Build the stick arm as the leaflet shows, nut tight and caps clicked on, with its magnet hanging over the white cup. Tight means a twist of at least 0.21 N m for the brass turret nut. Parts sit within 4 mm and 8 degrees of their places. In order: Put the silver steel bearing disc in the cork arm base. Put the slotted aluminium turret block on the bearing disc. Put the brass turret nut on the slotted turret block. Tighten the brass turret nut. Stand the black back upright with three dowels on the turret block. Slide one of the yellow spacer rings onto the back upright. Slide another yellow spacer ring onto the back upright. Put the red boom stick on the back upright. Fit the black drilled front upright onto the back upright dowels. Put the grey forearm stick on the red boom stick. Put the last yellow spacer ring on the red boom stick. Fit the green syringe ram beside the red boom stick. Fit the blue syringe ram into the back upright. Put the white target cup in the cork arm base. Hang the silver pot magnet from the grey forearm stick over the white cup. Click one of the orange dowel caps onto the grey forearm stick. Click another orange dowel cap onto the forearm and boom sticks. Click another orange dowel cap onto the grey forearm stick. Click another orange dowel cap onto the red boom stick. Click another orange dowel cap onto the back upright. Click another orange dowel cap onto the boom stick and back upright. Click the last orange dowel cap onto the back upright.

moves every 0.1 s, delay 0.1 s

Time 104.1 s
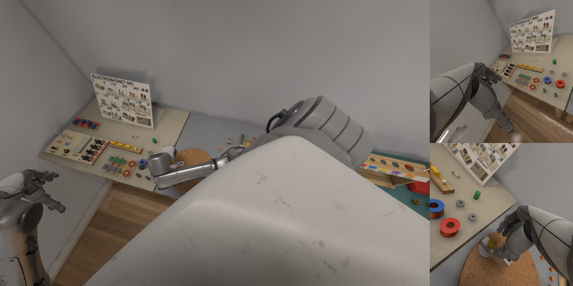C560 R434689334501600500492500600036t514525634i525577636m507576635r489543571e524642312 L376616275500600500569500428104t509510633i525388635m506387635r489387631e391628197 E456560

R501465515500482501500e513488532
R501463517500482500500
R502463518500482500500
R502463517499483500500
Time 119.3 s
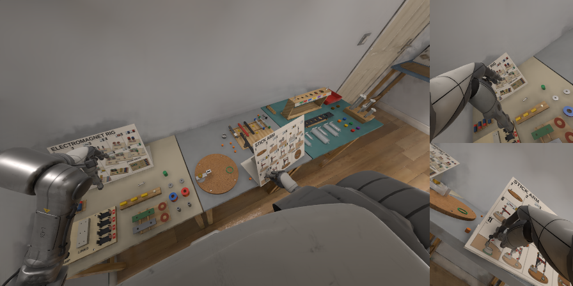C552 R577701343466577555460436565000t520559629i528560637m505542628r489547561e621615243 L397618312500600500540500409104t509510633i525388635m506387635r489387631e383631234 E476552

R509496477498500499500t501515491i495477491m500501500
R504488469493499500500t500509494i494484494m500504502r500499501
R489476469487497502500t497491501i498494496m501517506r500498505
R476468475484495503500t495475505i501508498m501530508r500497508
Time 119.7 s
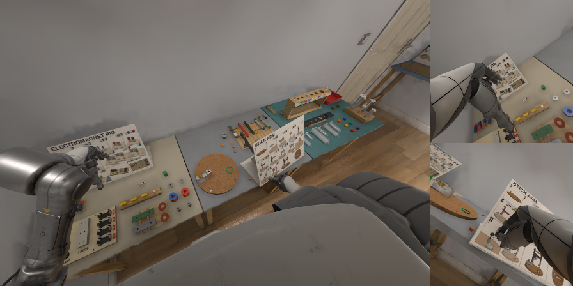C552 R579699334466579551460439568000t520558629i525564638m505541628r489547561e623610238 L397618312500600500540500409104t509510633i525388635m506387635r489387631e383630233 E476552

R470465481483494503500t494468505i500514499m501525505r500499506
R466466487482494504500i500514500r500499506
R462467490482494504500m500510501
R457471494483495502500i499503499
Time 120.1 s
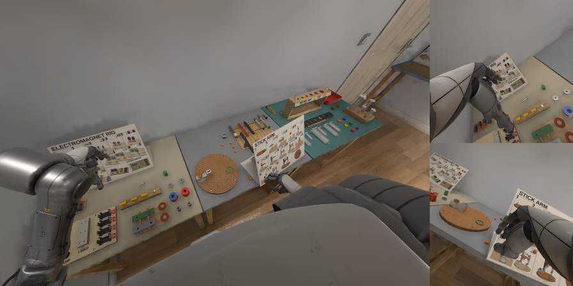C552 R565684325459588523456458579029t515527634i527575636m506570634r489544570e630597234 L397618312500600500540500409104t509510633i525388635m506387635r489387631e383631234 E476552

R452476498483496500500
R449483504484497497500
R448490510486498495500
R448497515488500493500
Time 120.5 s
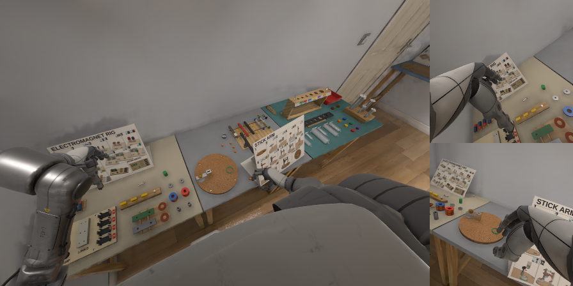C552 R544675325460592499451479585035t514525634i526576635m506576636r489543571e622611237 L397618312500600500540500409104t509510633i525388635m506387635r489387631e383631234 E476552

R449503518490501492500
R450506519492501491500
R450507518493502490500
R449507518495503490500
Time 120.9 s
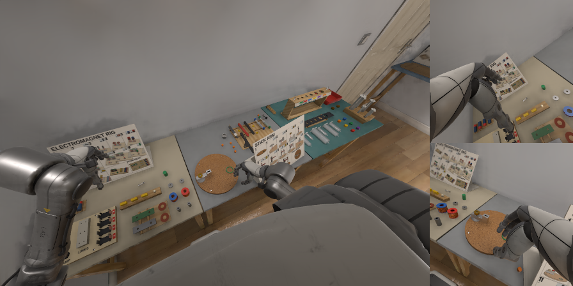C552 R525677331469594487451496587035t514525634i526576635m506576636r489543571e609627247 L397618312500600500540500409104t509510633i525388635m506387635r489387631e383630234 E476552

R449507516498504491500
R448507515501506491500
R448506513504507491500
R448506511506508490500
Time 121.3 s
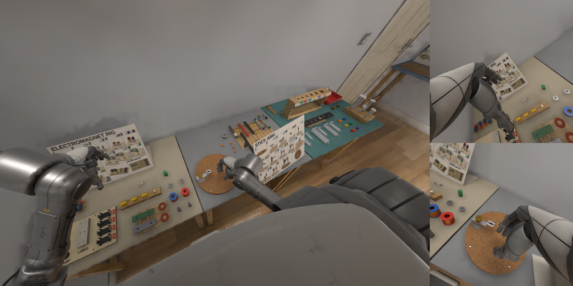C552 R501681339483597485458506591035t514525634i526576635m506576636r489543571e578645262 L397618312500600500540500409104t509510633i525388635m506387635r489387631e384630233 E476552

R447506509509509490500e448512520
R450511507509509491500e465505532
R458518506508508492500e476500539
R471523505505506495500e486498536
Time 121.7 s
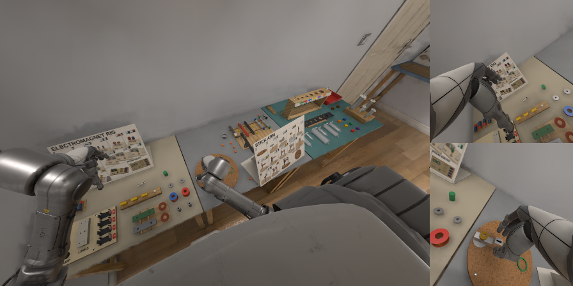C552 R483684344495600496470502595035t514525634i526576635m506576636r489543571e563648270 L397618312500600500540500409104t509510633i525388635m506387635r489387631e384631234 E476552

R488523502502503498500e495497522
R499516500500501499500e500499508
R502506499
R501501499
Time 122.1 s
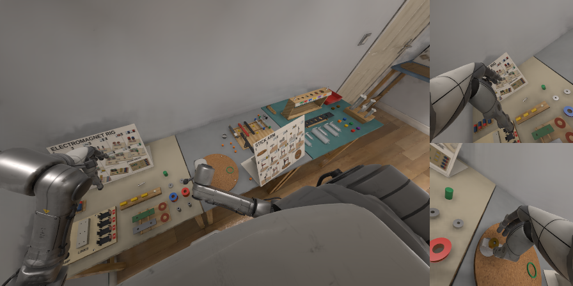C552 R475693345501600501476500597035t514525634i526576635m506576636r489543571e559648279 L397618312500600500540500409104t509510633i525388635m506387635r489387631e384630233 E476552

hold
hold
hold
hold
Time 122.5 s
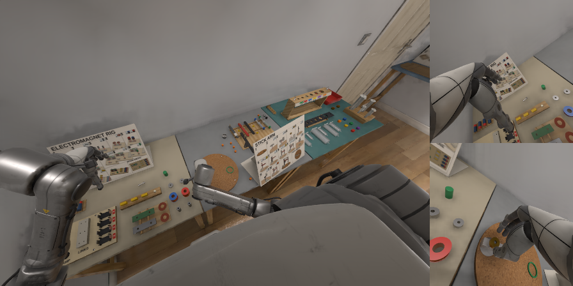C552 R475694345500600500476500597035t514525634i526576635m506576636r489543571e559648279 L397617312500600500540500409104t509510633i525388635m506387635r489387631e384630233 E476552

hold
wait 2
R502499500
hold
hold
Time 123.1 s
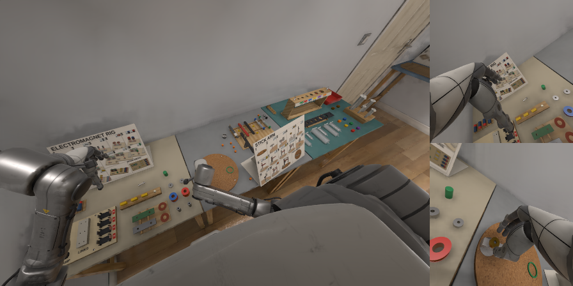C552 R475694345500600500476500597035t514525634i526576635m506576636r489543571e559648279 L397617312500600500540500409104t509510633i525388635m506387635r489387631e384630233 E476552

R501501499
R501507499500500501500
R501513500
R501514500
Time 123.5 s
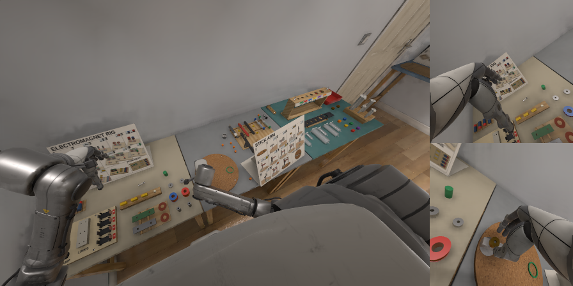C552 R475695345500600500476500597035t514525634i526576635m506576636r489543571e559648279 L397617312500600500540500409104t509510633i525388635m506387635r489387631e384630233 E476552

R501511500t500501501i500499501m500498500
R501506499500498500500t500502500i500499500
R501502499500493500500t501510498i499496499m500495498r500500498
R501500500500475501500t500503499i500498499m500499499r500500501e528489527
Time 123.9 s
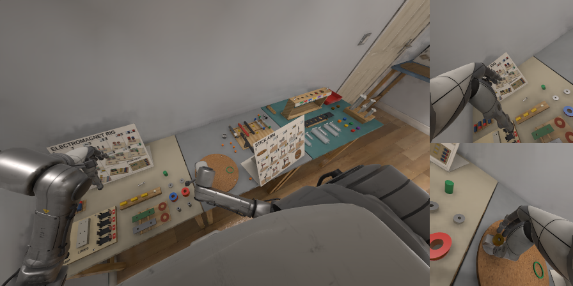C552 R475700345500600500475500597034t514526634i526576636m506575636r489543571e560648278 L397617312500600500540500409104t509510633i525388635m506387635r489387631e384630233 E476552

R500499500500456501500t500499500m501500500r500500501
R501499500500447500500t499496501i500501501r500500501
R501499500499445501500t499497501i500501501m500501501e538454581
R501499499498444501500
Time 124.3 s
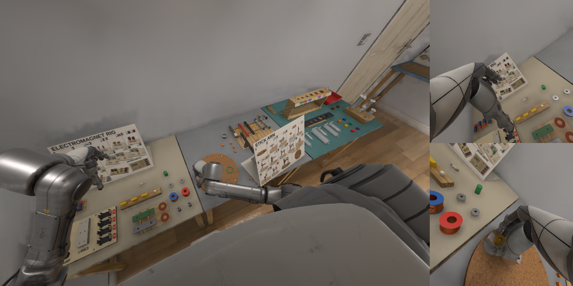C552 R474701345501600501421500562031t515527634i525574635m507574635r489543571e578635305 L397618312500600500540500408104t509510633i525388635m506387635r489387631e384631233 E476552

R502498499498446501500
R502498500499453501500t500501500
R502497500498460501500
R502498499498464500500
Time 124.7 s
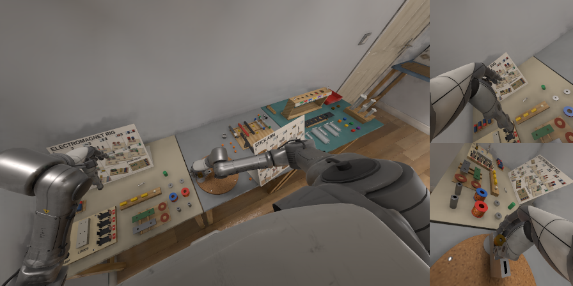C552 R474701345500600502400500499032t515526634i525575636m507574635r489543571e578615331 L397618312500600500540500409104t509510633i525388635m506387635r489387631e384630233 E476552

R503498502499468499500e445434554
R503498503500471499500e456462530
R501497501499472499500e475494507
R500497496498468499500t500499500
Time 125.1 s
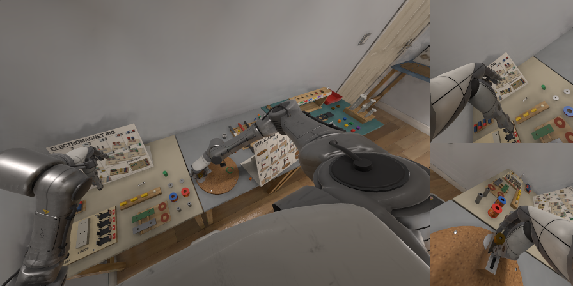C552 R476701346499600502414500449031t515528634i525575636m507574635r489543571e560592351 L397618311500600500540500409104t509510633i525388635m506387635r489387631e384630233 E476552

R500497496499459499500
R499498497499450499500t500502500i500497500m500498500
R499498498499446499500t501505500i500494500m500495500
R499498498500450499500i500494500m500495500e447503498
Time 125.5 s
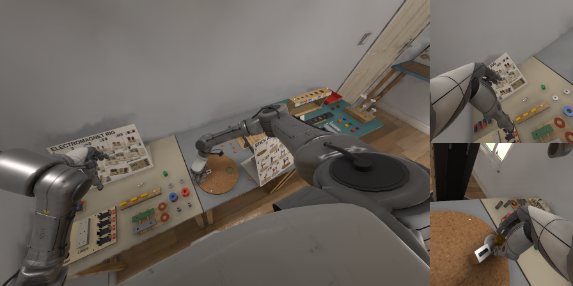C552 R475700346498600501452500412031t515527634i525574636m507574636r489543571e550596350 L397617311500600500540500409104t509510633i525388635m506387635r489387631e384631233 E476552

R499498498500467499500t501504500i500495500m500495500
R500498498500490498500t500507498i500496498m500497498
R501499498500521499500t502520493i499491496m500492496r500500497
R501499499500544499500t503526491i498489496m500490495e539500501
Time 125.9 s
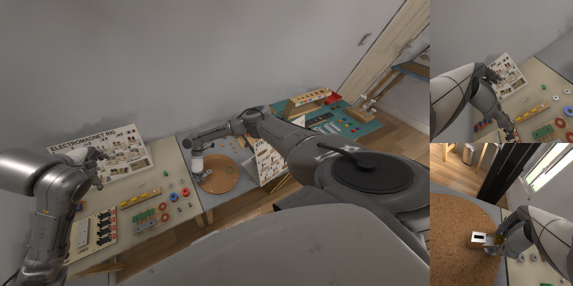C552 R475700345499600500493500400022t515530634i526568635m507569635r489543571e542597350 L397618311500600500540500409104t509510633i525388635m506387635r489387631e385630233 E476552

R503499499500554500500t502522493i498492498m500493498r500500497
R502499499500554501500t502526491i498488497m499491497r500500497e545493501
R502499499500546501500t503528489i498486495m499489495r500500497
R502499499500537501500t503528489i498485495r500500497
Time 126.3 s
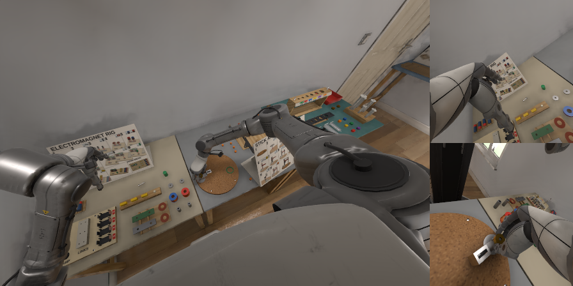C552 R475700345500600501433501426020t516533634i526569635m507569635r489544568e555595350 L397617311500600500540500408104t509510633i525388635m506387635r489387631e384631232 E476552

R501499498499533501500t502525490m500489495r500501497e528507492
R500499496499533501500t502523491i497486495m500490496r500501497e542536471
R500499496500536502500t502522492i497487496m500491497r500501497e548558450
R501498497501539502500t502522493i498489497m500493498r500501497
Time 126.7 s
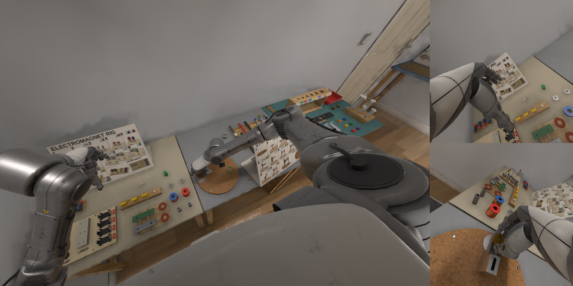C552 R475700345501600499405501469019t516532634i526568635m506568634r489544564e569599345 L397618311500600500540500408104t509510633i525388635m506387635r489387631e384631233 E476552

R500498497501544501500t502523493
R498499497501551500500t501522493r500501499e509576407
R499499498501556500500t501520493i498490496m500493497r500501499
R501499498502557500500t502519494i499492497
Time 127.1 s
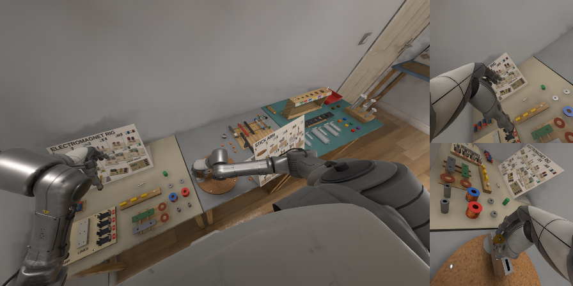C552 R474700345500600498405500532020t515532634i526568635m506567635r489545561e580627315 L397617311500600500540500408104t509510633i525388635m506387635r489387631e383631233 E476552

R501499498502541500500t501517495m500495497
R501499499502519500500t501518494i499490497m500493497
R500499499501505499500t501519494i498488497m500491497
Rt502520493i498488496m500491496
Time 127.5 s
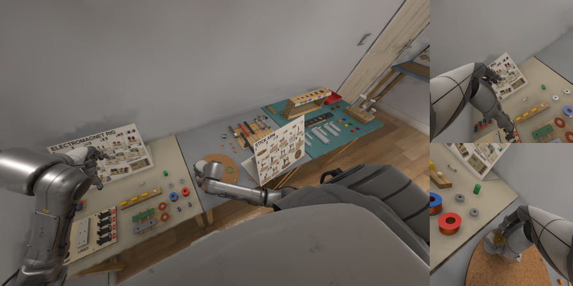C552 R476700346499600499438500578020t516533634i526569635m506568634r489546560e571643289 L397617312500600500540500409104t509510633i525388635m506387635r489387631e384630234 E476552

Rt502521493i498487496m500490496
Rt501515496i498490498m500493498
Rt501514496i498491498m500494498
Rt501514496
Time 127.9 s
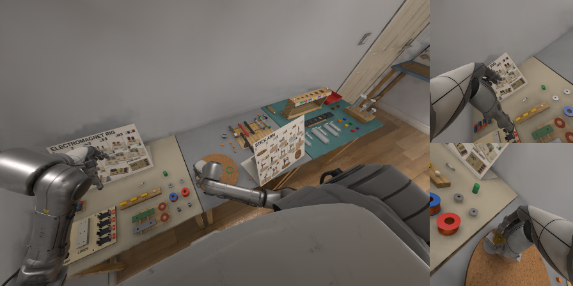C552 R475700345500600499439500579020t516533634i526569635m507568634r489546560e570644288 L397617312500600500540500409104t509510633i525388635m506387635r489387631e384630233 E476552

R500498499t501515496
Rt501514496
Rt501511497i499492498m500495498
Rt501511497i499493498
Rt501510498
R500499498500507500500t501512497i498492498
R500499499500527500500t502514496i498492497
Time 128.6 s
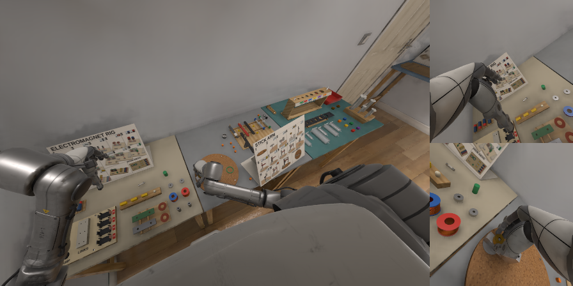C552 R475700346500600499440500580021t515532634i526569636m507568635r489546560e570644288 L397617312500600500540500409104t509510633i525388635m506387635r489387631e384630233 E476552

R500499498500539500500t501509498i499495499m500496499e459514465
R500498498501526500500t500502500i500499500m500499500
R499498499501500500500t500499500i501500500m500501500
R500499500500472500500t500499500i500501500e529489531
